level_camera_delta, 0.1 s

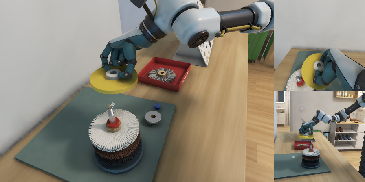R -79 248 385, -37 83 -42, -75 0 66, 21, tips 17 21 107, 17 70 108, 6 45 63, -10 42 56, -22 42 51. Base. Camera 1250, -4 62 78, 100 6 0

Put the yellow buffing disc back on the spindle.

R498501479500500500485t501517494i502484493m500500500r499500501l500500500 B500500500
